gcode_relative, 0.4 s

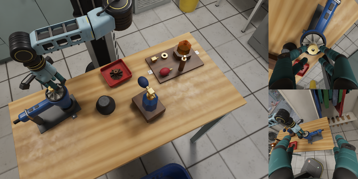R 415 -281 411, 58 56 -60, 44 -83 -34, 112, tips 19 -66 131, 19 66 131, -19 66 131, -19 -66 131. L 498 -9 191, 0 0 -100, -43 -90 0, 31, tips 19 23 131, 19 -24 131, -19 -23 131, -19 23 131. Base. Camera 833 353 824, -46 -6 -89, -7 100 -4

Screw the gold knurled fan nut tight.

T2 G91 G1 X4.5 Y-14.8 Z-0.3 A0.1 B0.0 C48.4 S31.0
